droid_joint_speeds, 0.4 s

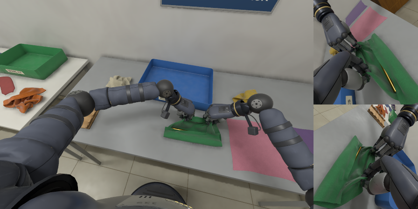R joints 26 42 -28 103 77 -79 -57, 479 -195 91, 10 0 -99, 8 100 1, 0, tips 15 43 122, 20 56 125, 4 54 124, -13 51 122, -28 53 109. L joints 62 21 -79 92 75 -54 -28, 483 -62 90, 10 -2 -99, 1 100 -1, 0, tips 15 -45 122, 21 -57 125, 4 -57 124, -12 -53 121, -27 -55 109. Torso joints 787. Base. Head 10 52. Camera 124 13 641, 61 11 -79, 17 -98 0

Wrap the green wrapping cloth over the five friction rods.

[0.00, 0.00, 0.00, 0.01, 0.00, 0.00, 0.01, 1.00, 0.000, 0.000, 0.000, 0.000, 0.000, 0.000, 0.000, 0.000, 0.000, 0.000, 0.000, 0.000, 0.000, 0.000, 0.000, 0.00, 0.00, 0.00, 0.01, -0.01, 0.00, 0.01, 1.00, 0.000, 0.000, 0.000, 0.000, 0.000, 0.000, 0.000, 0.000, 0.000, 0.000, 0.000, 0.000, 0.000, 0.000, 0.000, 0.000, 0.000, 0.000, 0.000, 0.00, 0.00]
